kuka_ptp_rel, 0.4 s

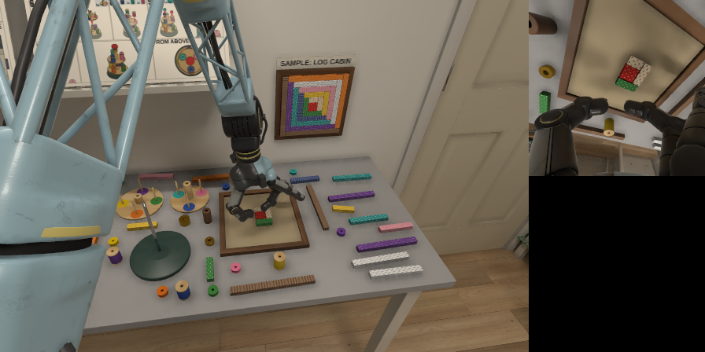R joints -8 46 -6 109 -7 29 55, 660 -4 72, -7 -14 -99, 71 -71 5, 23, tips 0 -25 158, 30 124 157, 0 21 160, -30 124 157. Torso joints 541. Camera 92 -165 679, 75 19 -63, 25 -97 1

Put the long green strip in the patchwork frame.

PTP_REL {A1 1.66, A2 -3.62, A3 3.99, A4 8.17, A5 -11.11, A6 -8.86, A7 -17.27}
GRIP(17.8)
SET_thumb({thumb_x 0.0, thumb_y 7.4, thumb_z 0.8})
SET_index({index_x 0.0, index_y 1.1, index_z -0.1})
SET_middle({middle_x 0.0, middle_y -5.0, middle_z 0.8})
SET_ring({ring_x 0.0, ring_y -0.3, ring_z -0.4})
